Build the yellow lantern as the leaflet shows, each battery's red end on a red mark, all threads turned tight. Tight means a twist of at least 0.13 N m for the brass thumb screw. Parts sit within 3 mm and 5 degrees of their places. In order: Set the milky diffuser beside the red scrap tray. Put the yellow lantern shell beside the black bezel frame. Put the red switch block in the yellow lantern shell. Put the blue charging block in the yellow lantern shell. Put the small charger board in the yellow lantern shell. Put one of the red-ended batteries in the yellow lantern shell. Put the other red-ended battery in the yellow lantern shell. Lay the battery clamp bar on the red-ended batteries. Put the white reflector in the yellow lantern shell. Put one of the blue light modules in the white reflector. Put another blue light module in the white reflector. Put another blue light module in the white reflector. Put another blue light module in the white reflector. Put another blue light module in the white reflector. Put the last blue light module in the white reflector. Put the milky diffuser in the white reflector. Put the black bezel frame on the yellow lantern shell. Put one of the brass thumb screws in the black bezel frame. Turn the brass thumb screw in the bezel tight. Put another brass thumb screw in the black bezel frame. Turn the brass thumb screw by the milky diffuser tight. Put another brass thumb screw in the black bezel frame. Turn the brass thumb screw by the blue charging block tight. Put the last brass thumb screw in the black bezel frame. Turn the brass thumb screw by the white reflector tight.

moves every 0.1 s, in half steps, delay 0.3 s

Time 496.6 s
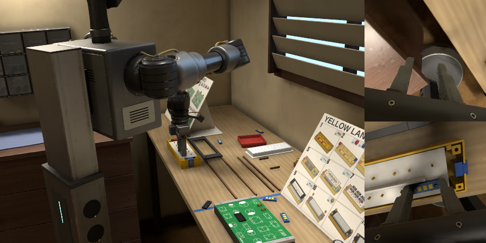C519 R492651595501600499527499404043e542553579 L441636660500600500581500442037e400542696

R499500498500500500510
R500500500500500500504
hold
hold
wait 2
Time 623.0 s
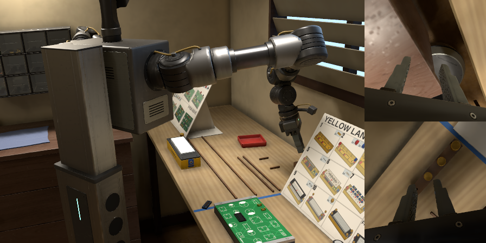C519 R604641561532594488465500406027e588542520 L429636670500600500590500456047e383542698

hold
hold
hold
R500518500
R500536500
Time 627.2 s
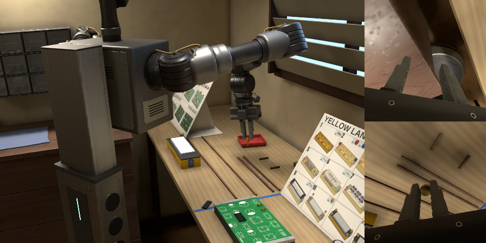C519 R553636590506599489593490463017e582539558 L429637670500600500590500456047e383542698

R412494548503428522500
R411494551503428522500
R411494551505428521500
R411492551507428522500
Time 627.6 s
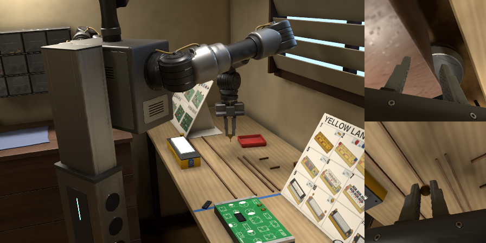C519 R536635599497599489599504510017e576539570 L429637670500600500590500456047e383542698

R412492548510428522500
R413492550512428521500e459498553
R413494550512430521500
R413492550515430521500
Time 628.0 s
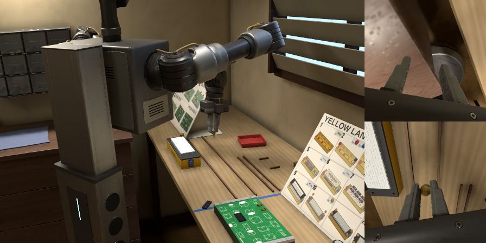C519 R520634609489599489583515554017e569540582 L429637670500600500590500456047e383542698

R412494548515430521500
R413492550517430522500
R411492551519430521500
R411492551522430521500
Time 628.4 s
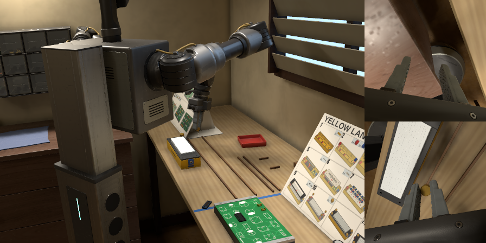C519 R505633617481598490553519583017e562540589 L429637670500600500590500456047e383542698

R414496547521432520500
R421504544521436520500
R441526533516452513500
R463548520511472509500
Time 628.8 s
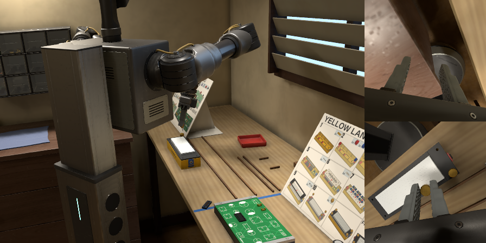C519 R489632626473596490508512599017e553541598 L429637670500600500590500456047e383542698

R486556507505488504500
R497548502e493532507
R503528501e498512504
hold
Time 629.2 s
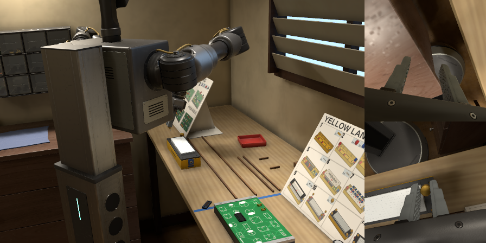C519 R477636633467594490475501597017e545545604 L429637670500600500590500456047e383542698

hold
hold
hold
R500502500
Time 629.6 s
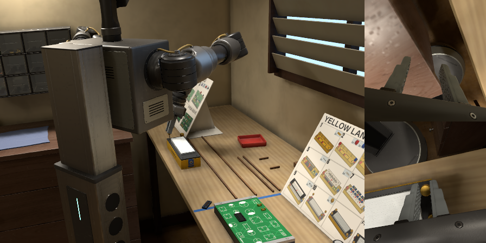C519 R477642633466594490473500596017e544549605 L429637670500600500590500456047e383542698

R499502498
R499504498
R499506498
hold
R500504500
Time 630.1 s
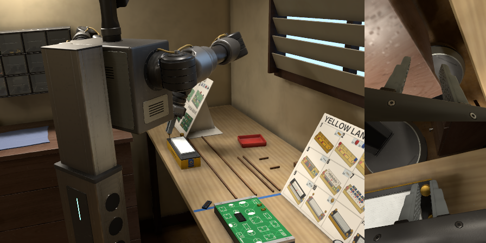C519 R477642633466594490473500596017e544550605 L429637670500600500590500456047e383542698

hold
R500502500
R500504500
R501508497
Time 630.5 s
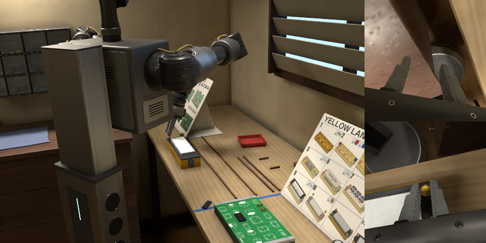C519 R477643633466594490473500596017e544550605 L429637670500600500590500456047e383542698

R501508497
R500506500
hold
R500502500
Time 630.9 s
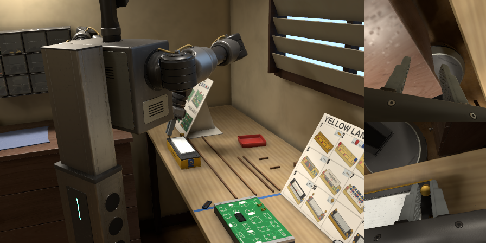C519 R476644633466594490473500596017e544551606 L429637670500600500590500456047e383542698

hold
R502506499
R500508500
R500510500
